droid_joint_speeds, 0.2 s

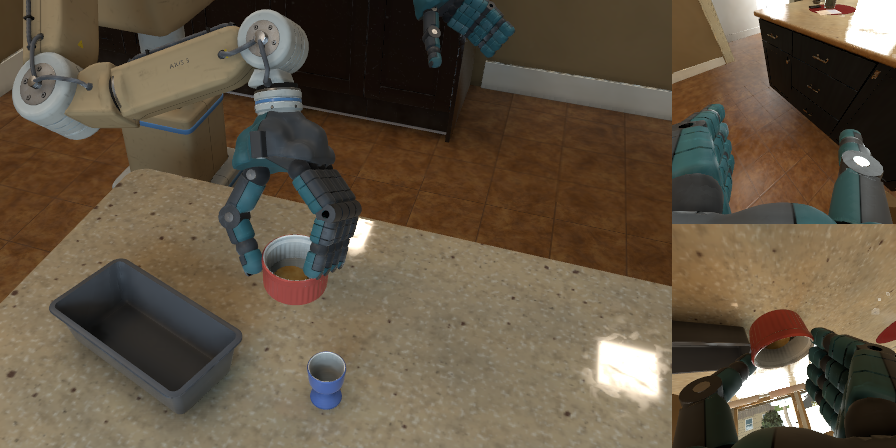R joints 19 50 99 17 -101 2, 535 -602 163, 27 -54 -80, 96 9 26, 73, tips 0 -52 180, 43 47 184, 14 47 184, -14 47 184, -43 47 184. L joints 11 30 94 63 -56 50, 628 261 81, 66 -51 -55, -62 -78 -2, 156, tips 0 97 180, 43 -93 183, 14 -93 183, -14 -93 183, -43 -93 183. Torso joints 638. Camera 772 -1182 741, -22 73 -64, 95 31 2

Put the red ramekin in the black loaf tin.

[-0.37, 0.43, 0.23, 0.34, -0.15, 0.67, 0.63, 0.000, 0.000, 0.000, 0.000, 0.000, 0.000, 0.000, 0.000, 0.000, 0.000, 0.000, 0.000, 0.000, 0.000, 0.000, 0.00, 0.00, -0.01, 0.00, 0.00, 0.00, 0.00, 0.000, 0.000, 0.000, 0.000, 0.000, 0.000, 0.000, 0.000, 0.000, 0.000, 0.000, 0.000, 0.000, 0.000, 0.000, 0.000]
